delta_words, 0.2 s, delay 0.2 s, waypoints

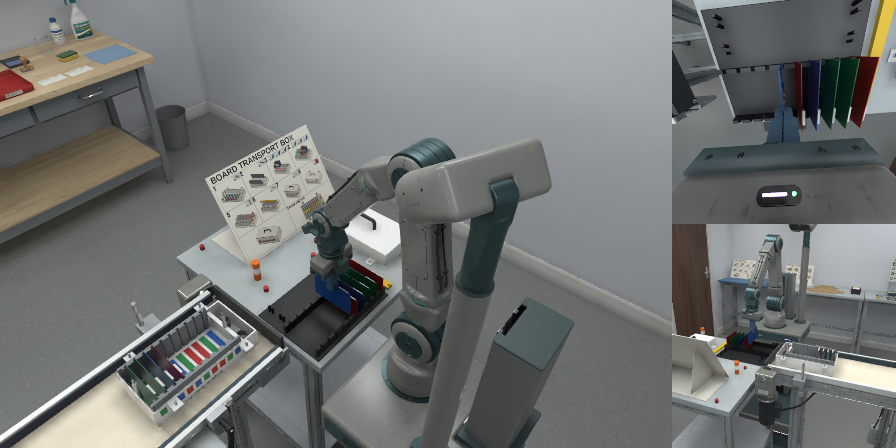R -15 965 888, 0 100 0, 66 0 75, 1. Base. Camera 1090, 0 65 76, 100 1 0

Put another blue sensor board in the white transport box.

R left 51 up 76 near 32 tipleft 1 close 1 B500500500
